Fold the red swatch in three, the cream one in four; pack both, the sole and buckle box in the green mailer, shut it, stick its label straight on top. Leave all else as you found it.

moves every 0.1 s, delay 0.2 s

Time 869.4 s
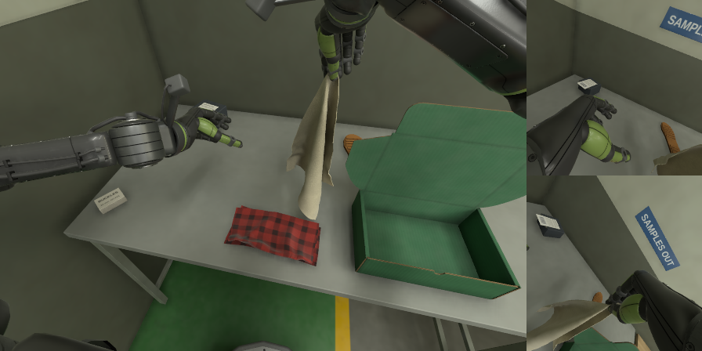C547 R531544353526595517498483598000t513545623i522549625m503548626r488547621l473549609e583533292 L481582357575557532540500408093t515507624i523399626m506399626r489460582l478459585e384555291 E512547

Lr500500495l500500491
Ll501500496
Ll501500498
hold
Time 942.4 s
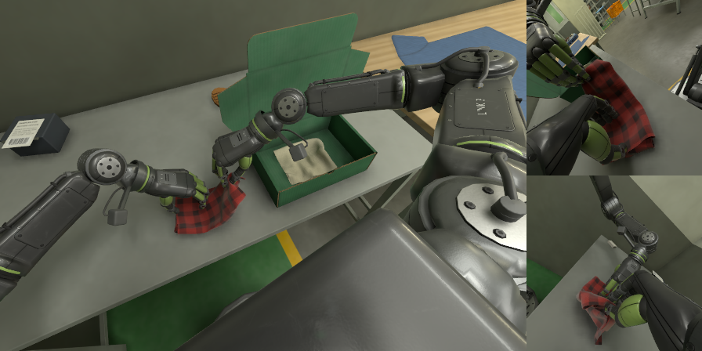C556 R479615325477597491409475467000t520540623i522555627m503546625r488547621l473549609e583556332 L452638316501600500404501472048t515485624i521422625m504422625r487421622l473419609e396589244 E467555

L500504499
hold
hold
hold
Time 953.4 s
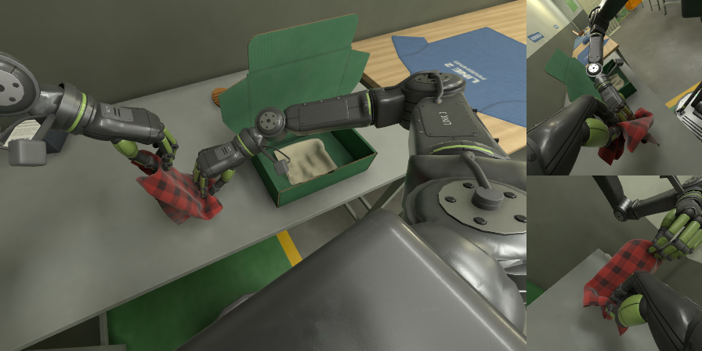C556 R466622321461591483418458462000t519542622i518559627m503552624r487555622l471558610e575568334 L450589314500600500409500458000t514455624i521440626m505440625r487446622l472445609e388566248 E467555

Rt496482503i503510499m501515501r501510499l501507499
Rt499493501i501504500m501507500
R501498499t500494500i501505500m500507500r500507500l501508500
R504497500
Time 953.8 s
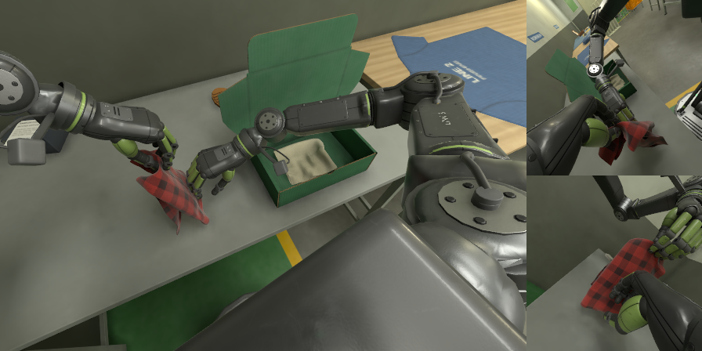C556 R466622321461591482418458462028t515525625i521568625m504568625r488567621l472568609e574568334 L450588314500600500409500458000t514455624i521440626m505440625r487446622l472445609e388566249 E467555

R515494505
R527489510500501499500t500495500i500504500m500504500r500505500l500505500 L500497498
R535481508501504496500t500495500i499505500m500505500r500505500l500505500 L501491498
R537474504503507493500 L501484498
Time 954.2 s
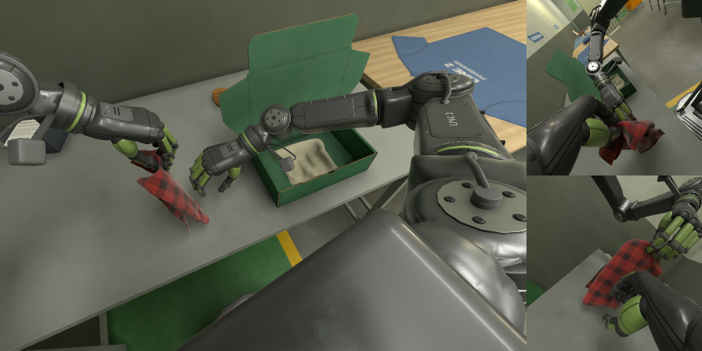C556 R472619324462591483417458463036t515521624i522573625m504572625r487573621l472575610e581566331 L450588314500600500409500458000t514455624i521440626m505440625r487446622l472445609e388566249 E467555

R536469501503508492500 L500480498e500487504
R534469499503509491500t500499500 L499480499e500486504
R526475499503507492500 L499484499
R517483499502505495500 L500489499
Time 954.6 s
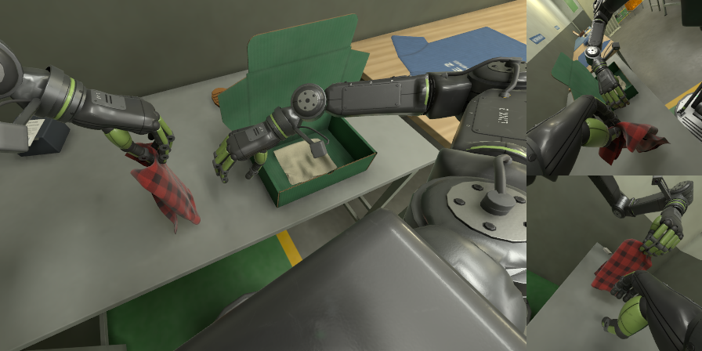C556 R489607325471595491409469472044t515518624i521577625m504577625r487577621l472579610e595555323 L450581314500600500409500458000t514455624i521440626m505440625r487446622l472445609e388561250 E467555

R508491500 L500494499
hold
R499499499
hold
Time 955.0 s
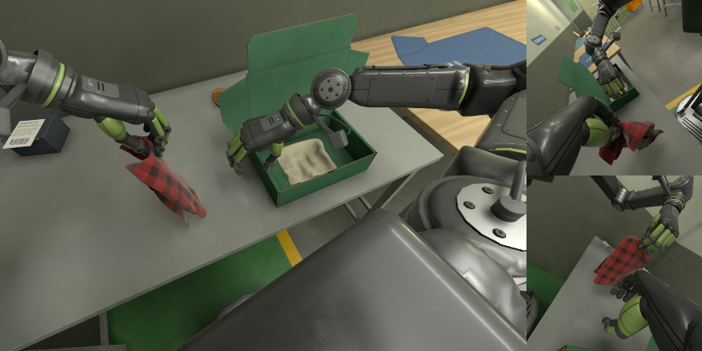C556 R493603326474596494407474475044t515517624i521577625m504577625r487577621l472579610e599552319 L450578314500600500409500458000t514455624i521440626m505440625r487446622l472445609e388560251 E467555

hold
hold
hold
R499499498
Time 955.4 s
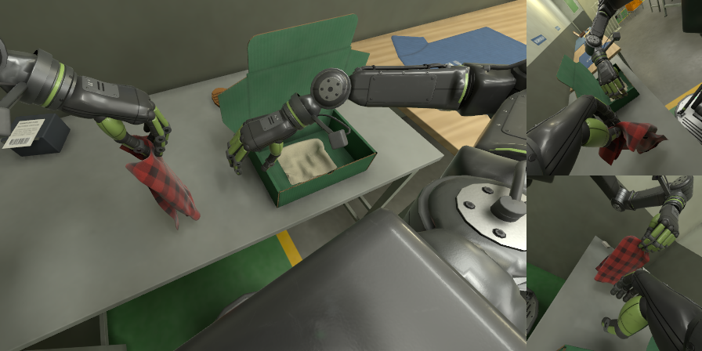C556 R493603326475596494407474475044t515517624i521577625m504577625r487577621l472579610e599553319 L450578314500600500409500458000t514455624i521440626m505440625r487446622l472445609e388560251 E467555

hold
hold
hold
hold
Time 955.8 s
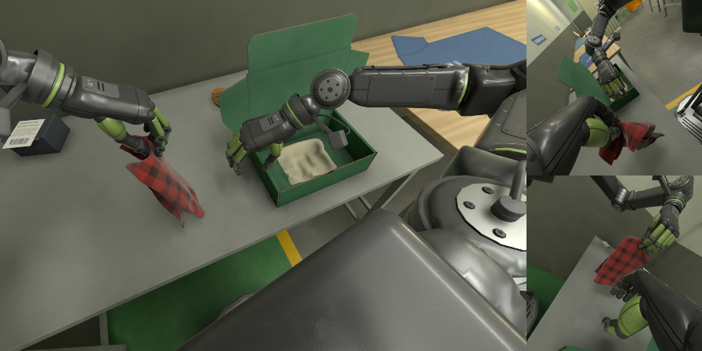C556 R493603326475596494407474475044t515517624i521577625m504577625r487577621l472579610e599553320 L450578314500600500409500458000t514455624i521440626m505440625r487446622l472445609e388560251 E467555

hold
hold
hold
hold
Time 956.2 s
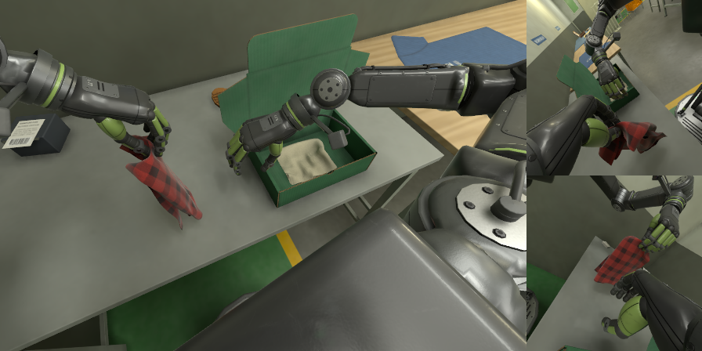C556 R493603326474596494407474475044t515517624i521577625m504577625r487577621l472579610e599553320 L450578314500600500409500458000t514455624i521440626m505440625r487446622l472445609e388560251 E467555

hold
hold
hold
hold
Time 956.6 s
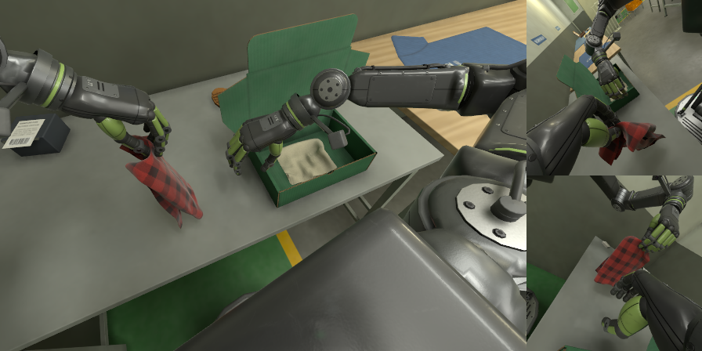C556 R493603326474596494407474475044t515517624i521577625m504577625r487577621l472579610e599553320 L450578314500600500409500458000t514455624i521440626m505440625r487446622l472445609e388560251 E467555

hold
hold
hold
hold
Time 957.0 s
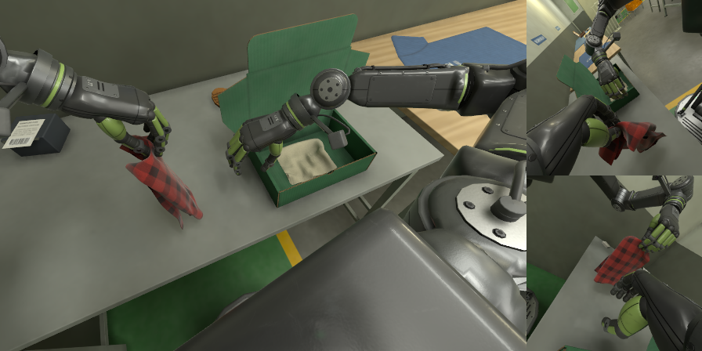C556 R493603326474596494407474475044t515517624i521577625m504577625r487577621l472579610e599553320 L450578314500600500409500458000t514455624i521440626m505440625r487446622l472445609e388560251 E467555

hold
hold
R508499503500502499500 L501497499500499500500
R518499508500505499500 L502494500500498500500
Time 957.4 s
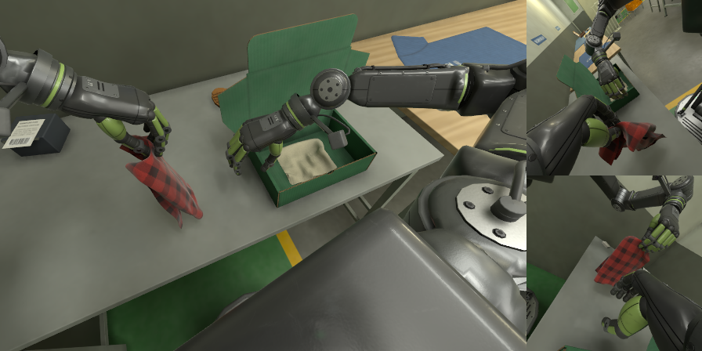C556 R493603326474596494407474475044t515517624i521577625m504577625r487577621l472579610e599553320 L450578314500600500409500458000t514455624i521440626m505440625r487446622l472445609e388560251 E467555

R531498515500510498500 L504489501501496500500
R543499521500513498500 L506486502501494500500
R548499524500515498500 L507485503500493500500
R549499526500516497500e522494465 L507484503500493500500
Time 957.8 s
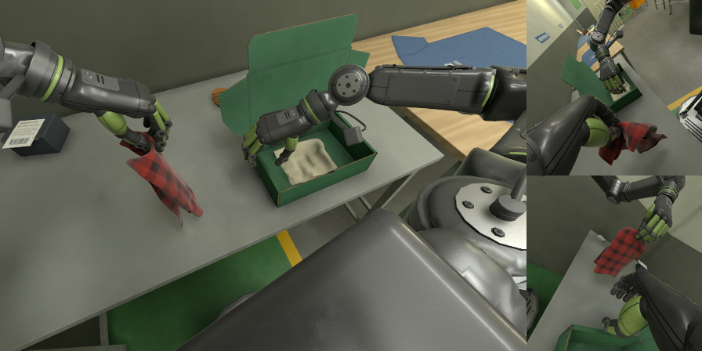C556 R507603333476597497404476488044t515517624i521577625m504577625r487577621l472579610e608550309 L452574315500600500412500452000t514455624i521440626m505440625r487446622l472445609e389557252 E467555

R549499526500516497500e518497467 L507484503500493500500
R549499526500515497500e514498470 L506485503500493500500
R548499526500515497500 L506485503500493500500
R545499524500514497500 L506486503500494500500
